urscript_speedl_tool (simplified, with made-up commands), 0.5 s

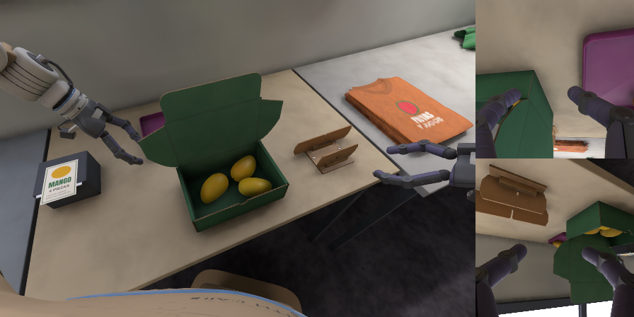R 316 351 259, -59 62 51, -65 0 -76, 63, tips 0 -40 146, 0 40 147. L -256 407 349, 47 88 6, -26 8 96, 54, tips 0 23 145, 0 -48 147. Base. Head 13 52. Camera 526, 0 80 61, 100 0 0

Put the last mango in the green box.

right: speedl(in_tool([0.000, 0.000, 0.000, 0.00, 0.00, 0.00]), a=5)
right: rq_move(126)
right: set_thumb([0.000, 0.000, 0.000])
right: set_index([0.000, 0.000, 0.000])
left: speedl(in_tool([-0.064, 0.221, 0.048, -0.35, -0.14, -0.03]), a=5)
left: rq_move(146)
left: set_thumb([0.000, 0.000, 0.000])
left: set_index([0.000, 0.000, 0.000])
set_base([0.000, 0.000, 0.000])
set_head([0.00, 0.00])
